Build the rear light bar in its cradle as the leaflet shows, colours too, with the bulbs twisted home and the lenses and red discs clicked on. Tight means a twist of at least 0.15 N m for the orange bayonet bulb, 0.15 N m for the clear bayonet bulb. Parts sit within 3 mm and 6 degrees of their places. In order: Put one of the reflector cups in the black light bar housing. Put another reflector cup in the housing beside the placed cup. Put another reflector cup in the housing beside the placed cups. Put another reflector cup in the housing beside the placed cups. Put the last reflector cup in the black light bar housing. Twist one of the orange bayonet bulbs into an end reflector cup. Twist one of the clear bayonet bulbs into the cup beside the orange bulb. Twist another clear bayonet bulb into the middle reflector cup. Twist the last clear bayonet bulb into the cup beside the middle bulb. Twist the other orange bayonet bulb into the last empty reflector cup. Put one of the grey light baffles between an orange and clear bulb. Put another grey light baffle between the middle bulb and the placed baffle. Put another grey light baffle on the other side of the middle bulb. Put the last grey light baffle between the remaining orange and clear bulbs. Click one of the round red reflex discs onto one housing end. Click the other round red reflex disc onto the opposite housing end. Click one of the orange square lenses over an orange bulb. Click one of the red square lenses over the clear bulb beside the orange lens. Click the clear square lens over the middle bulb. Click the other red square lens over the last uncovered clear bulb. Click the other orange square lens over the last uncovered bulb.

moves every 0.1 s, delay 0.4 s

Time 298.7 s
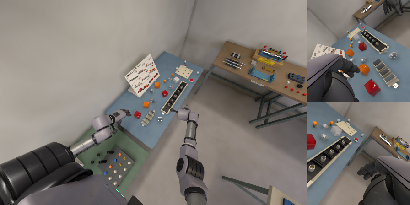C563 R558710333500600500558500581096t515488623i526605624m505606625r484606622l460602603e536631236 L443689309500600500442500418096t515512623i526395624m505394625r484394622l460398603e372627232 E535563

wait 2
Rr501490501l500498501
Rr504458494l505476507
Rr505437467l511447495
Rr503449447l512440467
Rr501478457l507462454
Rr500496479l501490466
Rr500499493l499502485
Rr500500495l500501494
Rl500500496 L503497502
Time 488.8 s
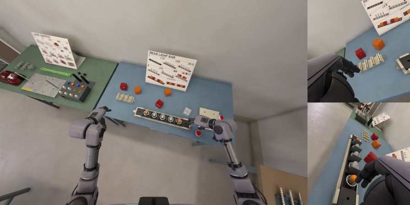C565 R579690288499600500417500556056t515511624i524582625m505582625r489540566l473538560e605639197 L424666297500600500500500400096t515512623i526395624m505394625r484394622l460398603e424652199 E500566

R502528498
R501514500
hold
hold
hold
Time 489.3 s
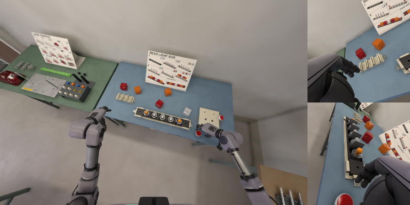C565 R593707280499600499429500571056t515511625i524582625m505582625r489540566l473538560e610634188 L424666297500600500500500400096t515512623i526395624m505394625r484394622l460398603e424652199 E500566

R499506500
R498511501501501500500t500505500i500498501m500498500r500500499l500500499
R498514501t500501500i500499500m500499500r500501500l500499500
R499515501t500502500i500499500m500499500r500501500
R500514501t500506500i500496500m500497500r500500499l500500499
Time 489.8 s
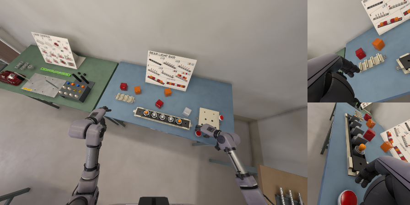C565 R594710280500600499429501570056t515511625i524582625m505582625r489540566l473538560e608636189 L424666297500600500500500400096t515512623i526395624m505394625r484394622l460398603e424652199 E500566

R500511500t500502500i500499500m500499500r500499500l500501500
R500506500t500499500
Rr500500501l500500501
hold
R500500500
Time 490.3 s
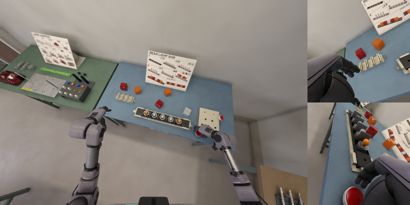C565 R593718280500600500430500571048t515516625i523579625m505579625r489540565l473537559e603640190 L424666297500600500500500400096t515512623i526395624m505394625r484394622l460398603e424652199 E500566

Rt500502500i500498500m500498500
Rt500505500i500495500m500495500
Rt500505500
Rt500505500i500495500m500495500
Rt500504500i500495500m500495500
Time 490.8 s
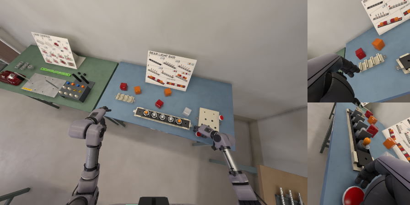C565 R593719280500600500430500571051t515514625i523580625m505580625r489540566l473538560e602640191 L424666297500600500500500400096t515512623i526395624m505394625r484394622l460398603e424652199 E500566

Rt500504500i500495500m500495500
Rt500499500i500501500m500495500
Rt500502500i500499500m500499500
Rt500507499i500497500m500499500r500500499l500500499
Rt501511498i500495499m500498499r500500497l500500497
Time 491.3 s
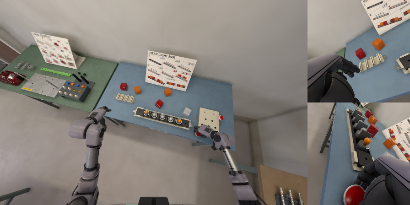C565 R593719280500600500430500571039t515519625i523573625m505572625r489540566l473538560e602640191 L424666297500600500500500400096t515512623i526395624m505394625r484394622l460398603e424652199 E500566

R500499500t501511498i500495499m500497499
R500491500t501509498i500494499m500495499r500500497l500500497
R499481501500501500500r500500497l500500498
R493471506501506499500t500504499m500496499r500500497l500500498
R485467511502512498500t500503500i500497500r500500497l500500498
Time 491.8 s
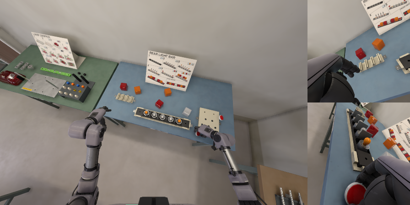C565 R593719280500600500430500571028t515526624i523570625m505569625r489540564l473538558e602640191 L424666297500600500500500400096t515512623i526395624m505394625r484394622l460398603e424652199 E500566

R479477515502515498500t499495502i500500501m500500501r500500505l500500504
R485491511501511498500t499497502i500498501m500498502
R494499505t499499502i500497501
Rt500503500i500495500m500496500
Rt500504500i499495500m500494500
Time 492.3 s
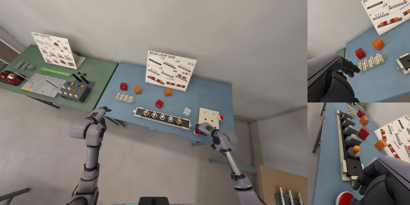C565 R589706284502600502438500579015t516534622i522564624m505563624r489540560l473538554e603638187 L424666297500600500500500400096t515512623i526395624m505394625r484394622l460398603e424652199 E500566

Rt500505500i499494500
Ri500495500m500495500
Rt500504500i499494500m500494500
Rt500504500i499494500m500494500
R500500500500502500500t500497500i501505500m500505500
